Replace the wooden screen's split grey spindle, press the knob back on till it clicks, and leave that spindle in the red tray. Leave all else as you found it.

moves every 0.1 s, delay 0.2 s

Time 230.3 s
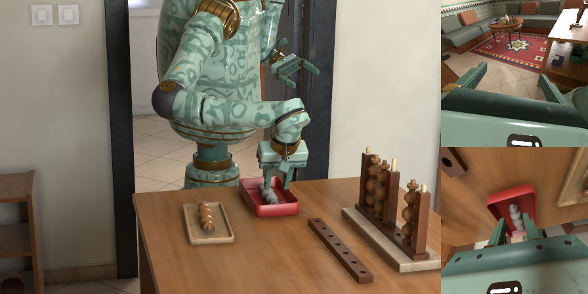C517 R533644634492593536401496489036e469590639 L578621854565531430424530443110e550533891

R487508474477526507500e490502506
R486507475477527507500e491503506
R485507477478528506500
R485506479480529505500
R484505481482530504500
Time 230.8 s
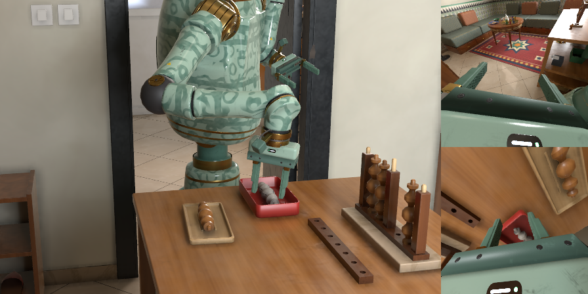C517 R527646620488599499409490539055e463590641 L578621854565531430424530443110e550533891

R484504482484531503500e499497499
R484503484485532503500e502497497
R485502485487533503500e504495495
R485501486489534502500
R485500488490534502500
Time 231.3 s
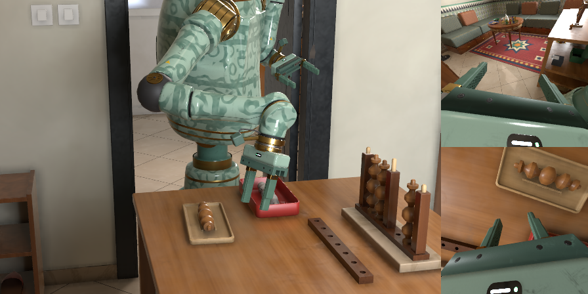C517 R518649610474594479448505585055e463587640 L578621854565531430424530443110e550533891

R484499490492534502500
R484497492494535502500
R484496494495535502500e507489492
R485496495497535502500e505490494
R486495496499535501500e504488494
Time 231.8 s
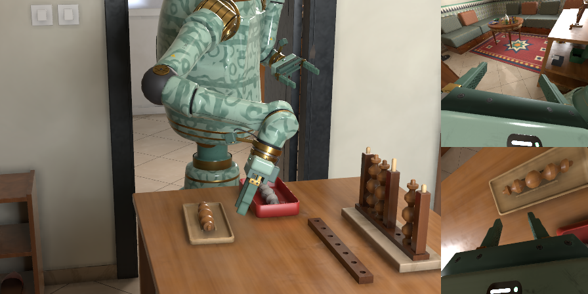C517 R509649604459590488511518598055e467581635 L578621854565531430424530443110e550533891

R486494497501535501500e503486494
R486494499503535500500e501489496
R486494501505535499500e498491498
R486494503508534499500e498494499
R486495503510533498500
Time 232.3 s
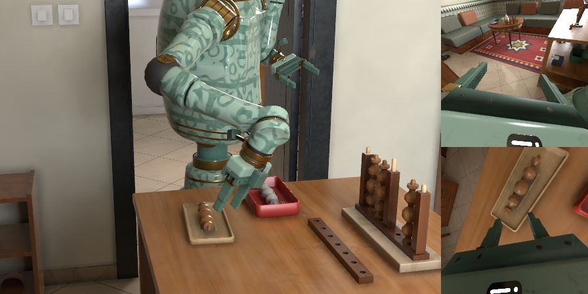C517 R501646602459589518569518570055e468575633 L578621854565531430424530443110e550533891

R487495503512531496500
R488495503512528494500
R491497502509521495500
R494498502506513497500
R498498501503506499500
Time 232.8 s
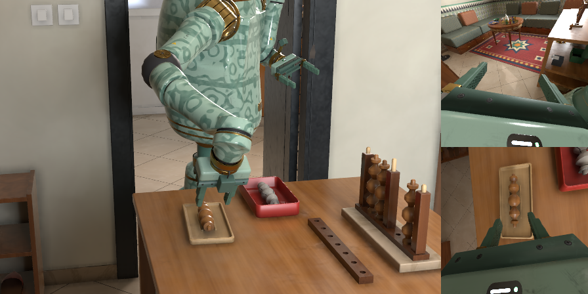C517 R494643604487584553598502521055e466574633 L578621854565531430424530443110e550533891

hold
R500500500
hold
R499501500500500500485
R499506499
R499513497
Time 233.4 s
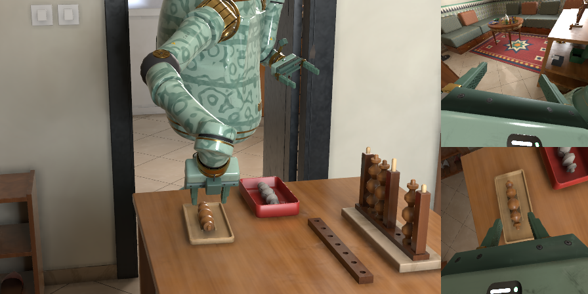C517 R494643604493582557599500513055e466574633 L578621854565531430424530443110e550533891

R500521495499499500500
R500525495
R500524496
R500520498
R500517499
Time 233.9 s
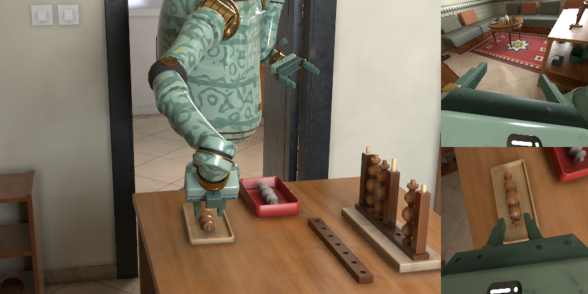C517 R493653602492582557599500514040e473581633 L578621854565531430424530443110e550533891

R500513499
R500507500
hold
hold
hold
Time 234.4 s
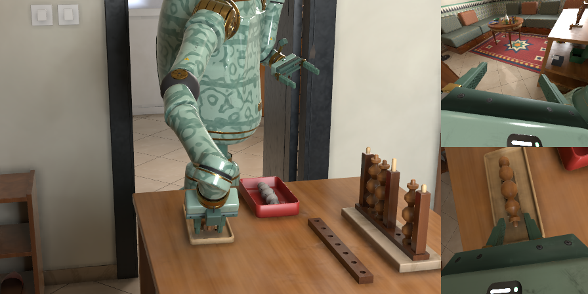C517 R493660602492582557599500514040e477585633 L578621854565531430424530443110e550533891

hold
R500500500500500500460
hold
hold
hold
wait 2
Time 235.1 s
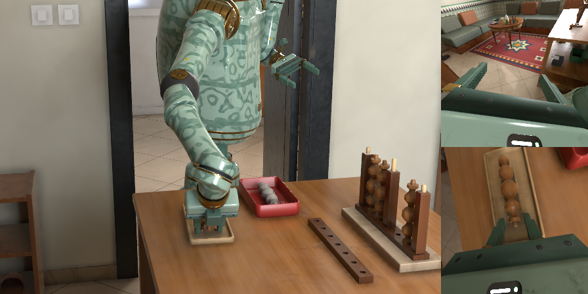C517 R493660602492582557599500514022e477585633 L578621854565531430424530443110e550533891

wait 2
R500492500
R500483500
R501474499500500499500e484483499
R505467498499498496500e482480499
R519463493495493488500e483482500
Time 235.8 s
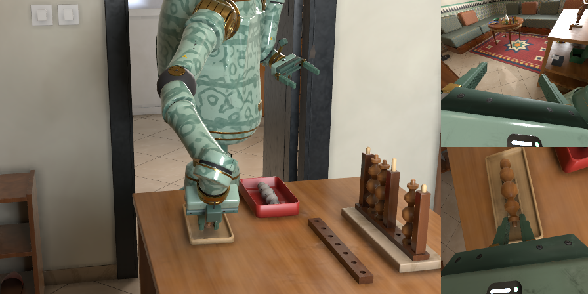C517 R493655602492582556599500514023e472580633 L578621854565531430424530443110e550533891

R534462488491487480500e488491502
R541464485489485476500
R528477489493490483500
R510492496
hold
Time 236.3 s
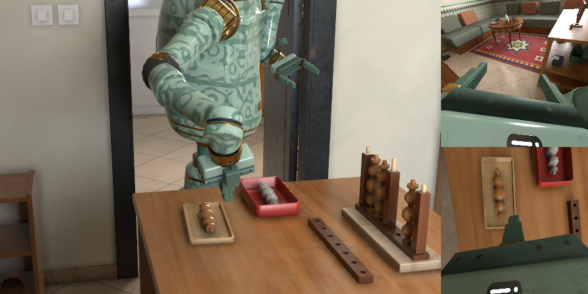C517 R508636596508589544591475533000e467576633 L578621854565531430424530443110e550533891

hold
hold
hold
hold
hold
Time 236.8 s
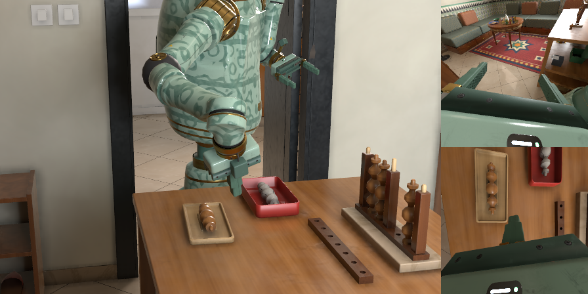C517 R509635596510589544590473534000e467576633 L578621854565531430424530443110e550533891

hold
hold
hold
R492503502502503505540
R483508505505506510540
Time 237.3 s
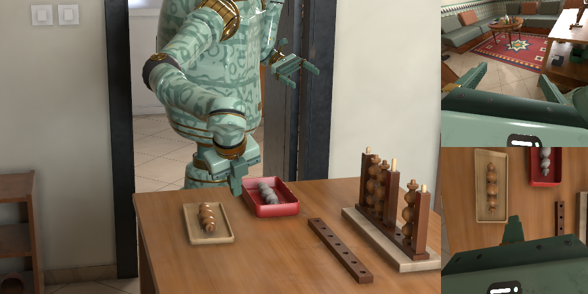C517 R509635596510589544590473534000e467576633 L578621854565531430424530443110e550533891

R475513508507509515537
R470516509509511519500
R474512508508509516500
R483507505505506511500
R491504503502504506500
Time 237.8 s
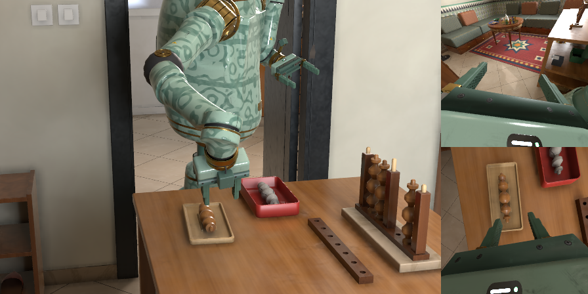C517 R497641599495584554598493518055e469573631 L578621854565531430424530443110e550533891

hold
R499500500
hold
R500501500500499500485
R501506500
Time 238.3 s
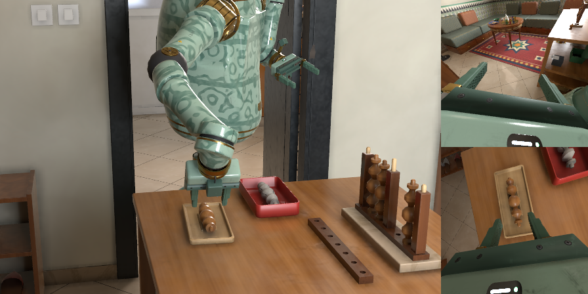C517 R494643600492582557599500514055e470572631 L578621854565531430424530443110e550533891

R501513500
R501521500
R501526500500499500500
R501525500
R501521500
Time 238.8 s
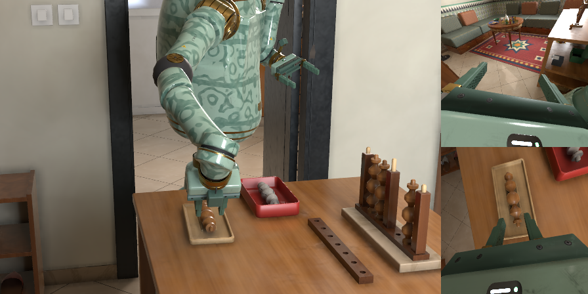C517 R494651601491582557599500515040e475578631 L578621854565531430424530443110e550533891

R500517500
R500513500
R500507499
hold
R500500500
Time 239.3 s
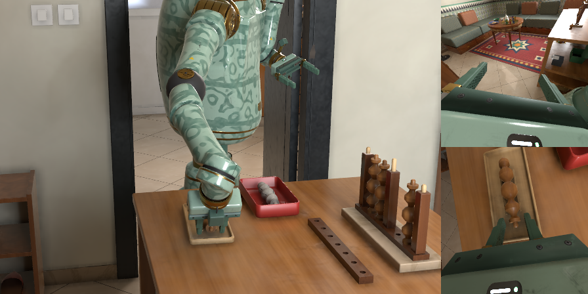C517 R494660601491582557599500515040e481585633 L578621854565531430424530443110e550533891

hold
hold
R500499500500500500460
hold
R500500500
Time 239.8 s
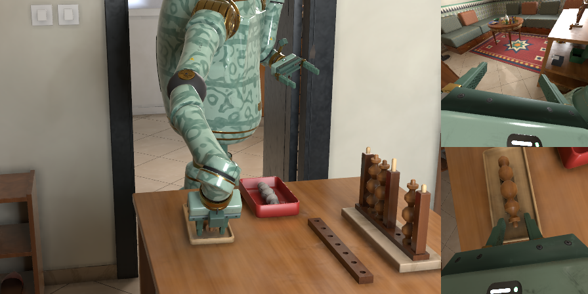C517 R494660601491582557599500516023e481585633 L578621854565531430424530443110e550533891

hold
hold
hold
R500493500
R500484500
R500474499500499498500
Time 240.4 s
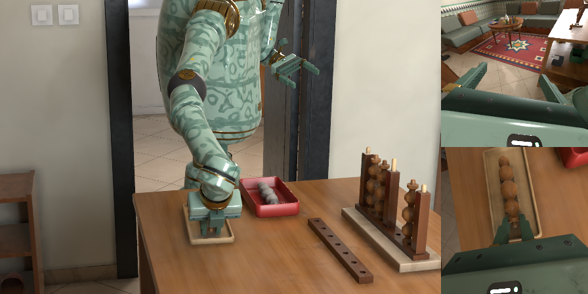C517 R495660601491582557599500515022e480584632 L578621854565531430424530443110e550533891

R505468498499498496500e481476497
R521469494496493488500e485482499
R536474488492488480500e491492500
R543478485490486476500e496502502
R546479483489484474500
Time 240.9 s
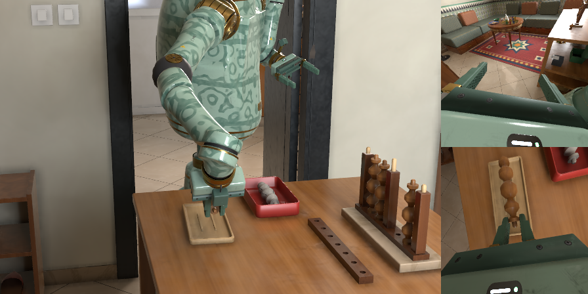C517 R501645598498586552596488524022e472575631 L578621854565531430424530443110e550533891

R548479483488484473500
R548479484488484473500
R549480486486484474500
R550481487485484475500
R551482488483485476500
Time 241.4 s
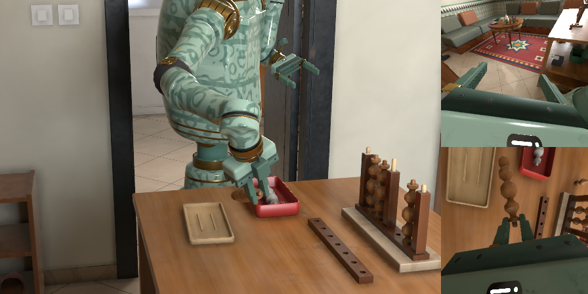C517 R527634589528589536569455557022e475579632 L578621854565531430424530443110e550533891

R552483490482485476500
R553485492480486477500
R553486494478487478500
R553487496477487479500
R552488497477488480500
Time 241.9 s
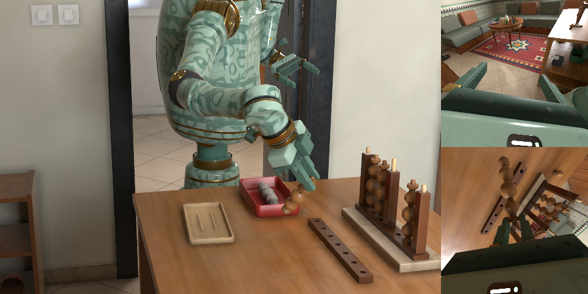C517 R555624584558579519528459587022e485588633 L578621854565531430424530443110e550533891

R549489498477490482500
R544490499479491484500
R533493500484493488500
R522496500490496492500
R511498500495498496500
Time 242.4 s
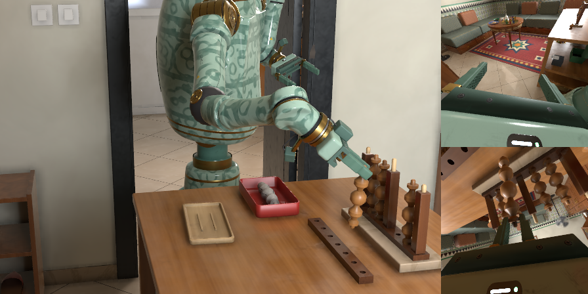C517 R581618583579561505499493600022e497597638 L578621854565531430424530443110e550533891

hold
hold
hold
R506501501
R513502502499500501500
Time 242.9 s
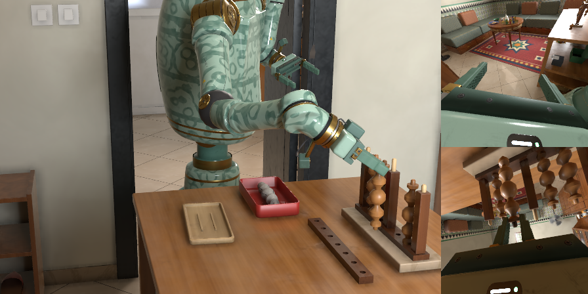C517 R585617583582557503496500600022e499598639 L578621854565531430424530443110e550533891

R518502502
R521501503499499501500
R521500504
R519500504
R513503503
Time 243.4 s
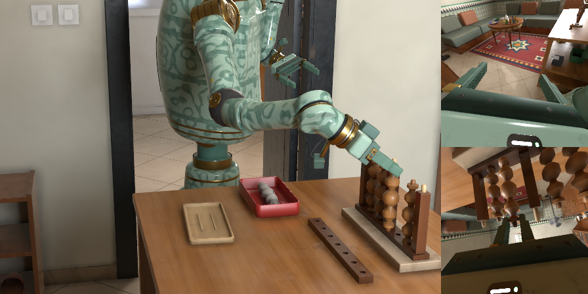C517 R595618584581559503495502600022e507596639 L578621854565531430424530443110e550533891

R506505501
R501504500
hold
R500500501
hold
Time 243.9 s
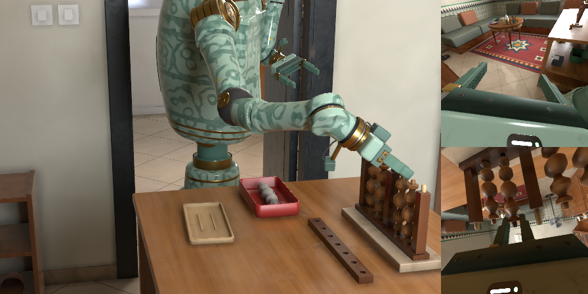C517 R599620585581558503495502600022e510596639 L578621854565531430424530443110e550533891

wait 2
R499500500
R499502500
R499504500
R500504500
R500504500
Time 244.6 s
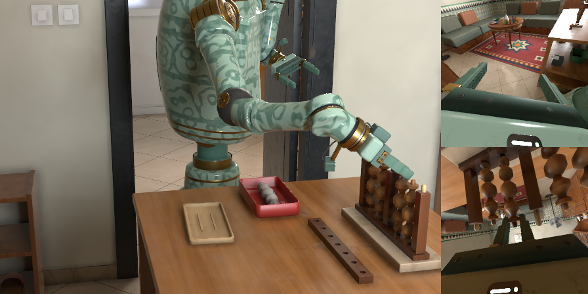C517 R599621585581558503495502600022e510597639 L578621854565531430424530443110e550533891

R500504500
R499504500
R499504500
R500504500
R500505500
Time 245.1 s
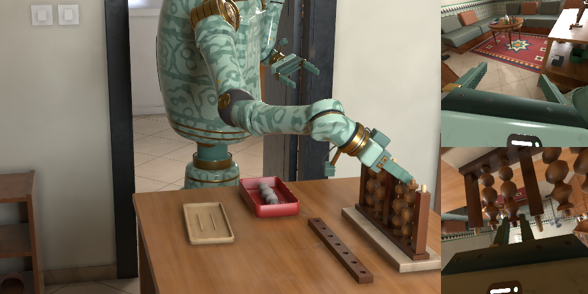C517 R599623585581559503495502600022e510597640 L578621854565531430424530443110e550533891

R500506499
R500500499500500500500
hold
hold
hold
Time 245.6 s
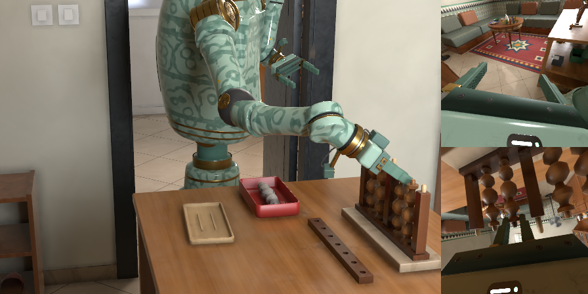C517 R599624585582558503495502600022e510598640 L578621854565531430424530443110e550533891

hold
hold
R500501500500500501511
hold
hold
hold
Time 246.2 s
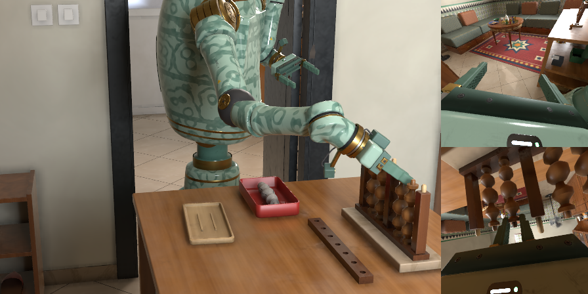C517 R599624585581559503495502600033e510597640 L578621854565531430424530443110e550533891

R499498500
R495495500
R489492500
R484489500
R481488500
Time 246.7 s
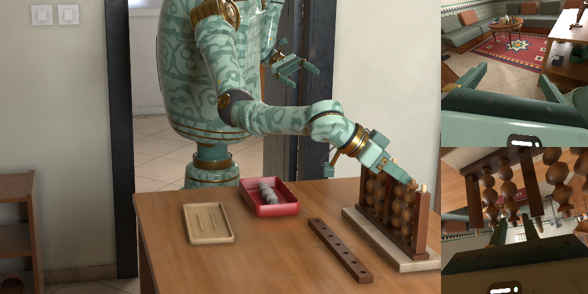C517 R597623585581559503495502600033e508598640 L578621854565531430424530443110e550533891

R478491499503506503500
R475498498506514507500
R476508497508520510500
R480517497509525513500
R482522497510528514500e489501501
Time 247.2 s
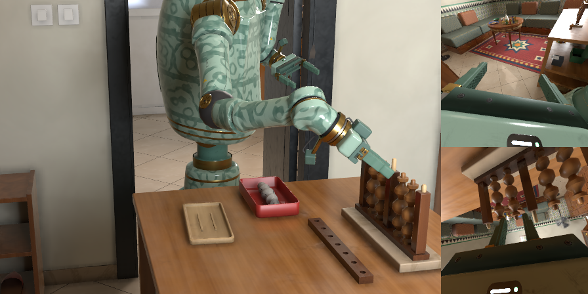C517 R586619584576564495510496599033e494598639 L578621854565531430424530443110e550533891

R481522497510529513500e494501501
R481522497508530512500e496501501
R480520497506531511527e500502502
R480521498505532510500
R481520498503533509500
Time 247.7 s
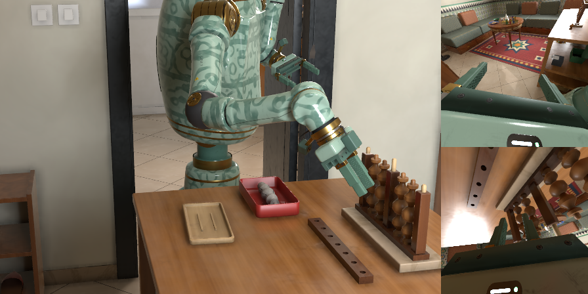C517 R575631582550582472562490578033e491599639 L578621854565531430424530443110e550533891

R481519498501531508500
R483516498501528507500
R486513499501522505500
R491508500500515503500
R495504501500508502500
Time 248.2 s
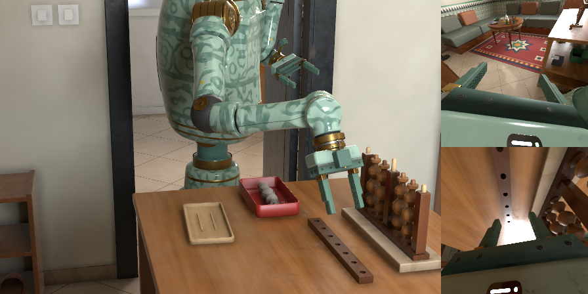C517 R565641581516589457595498532060e496602642 L578621854565531430424530443110e550533891

hold
hold
R500507499500500500486
R500515498500501500500
R500522498
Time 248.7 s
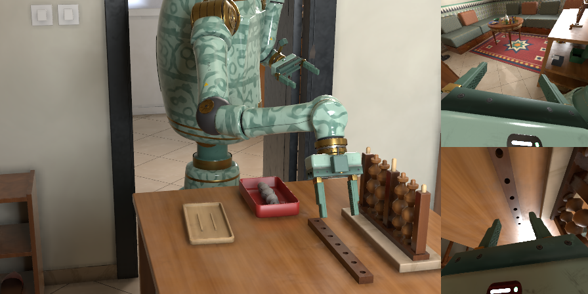C517 R563643581510589456598501522060e497603643 L578621854565531430424530443110e550533891

R500526498500501500500
R500524498500502499500
R500521499
R500517500
R500512500
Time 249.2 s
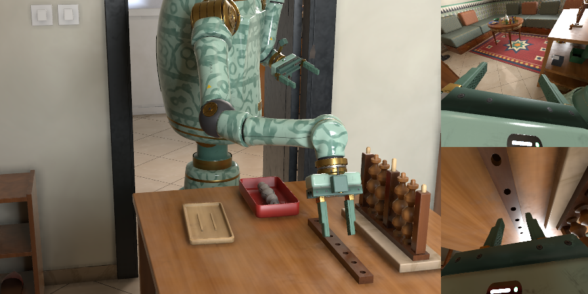C517 R563656580509589456598500519046e499606645 L578621854565531430424530443110e550533891

R500506500
R500502500500500500460
R500500500500500500460
R499500500500500500470
hold
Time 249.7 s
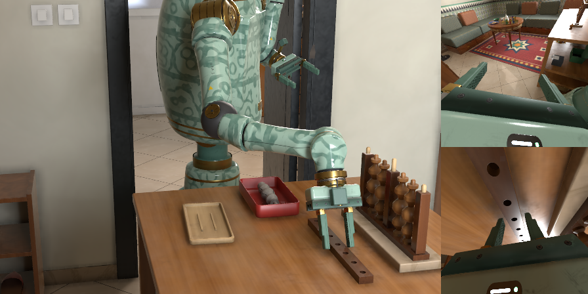C517 R564660580509589456598500519030e500606645 L578621854565531430424530443110e550533891

R499498500
R500490500
R501480500
R505470503
R509461506
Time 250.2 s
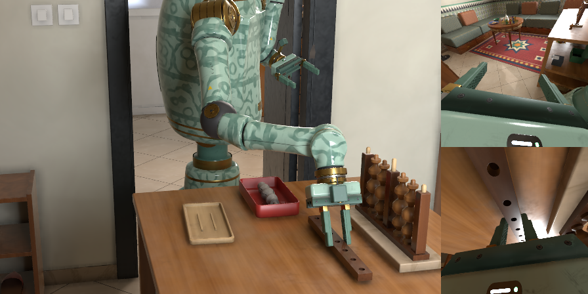C517 R564656580509589456598500519030e499606645 L578621854565531430424530443110e550533891

R515452510500499500500
R519447512
R521445513
R521445513500499501500
R519449512
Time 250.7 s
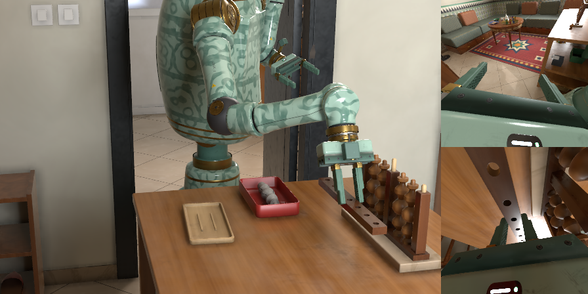C517 R572630585510589456598500520030e506602643 L578621854565531430424530443110e550533891

R517454511
R513466508
R508478505
R504489502
Re499497497
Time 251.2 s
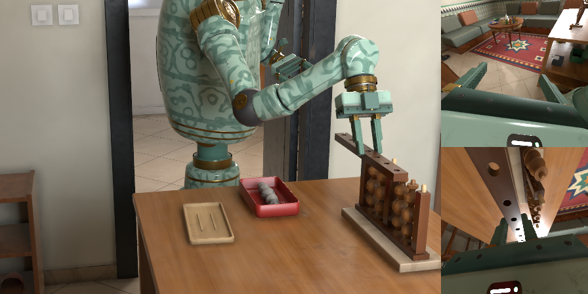C517 R580609590509589456598500521030e520597643 L578621854565531430424530443110e550533891

hold
hold
R506499502
R513499504
R520499506
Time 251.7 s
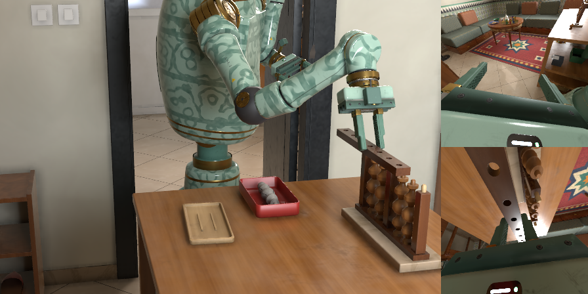C517 R581608591509589456598500521030e521596643 L578621854565531430424530443110e550533891

R525498506
R524499506501500500500
R519501505
R510504503
R504506501
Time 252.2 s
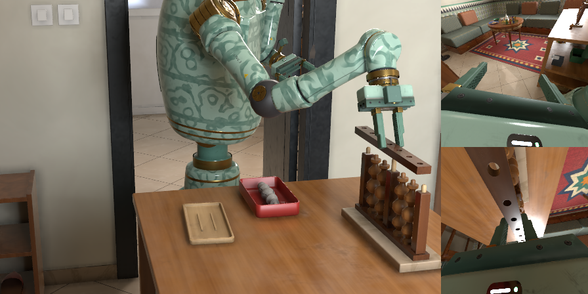C517 R593609594508590457598501521030e531592645 L578621854565531430424530443110e550533891

R500505500
hold
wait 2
R500499500
hold
R500501500
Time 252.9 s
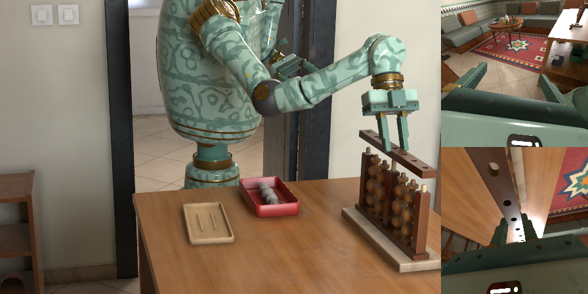C517 R594611594509590457598501521030e530593645 L578621854565531430424530443110e550533891

R500504500
R499505500
R499505500
R500505500
R500505500
R500505500
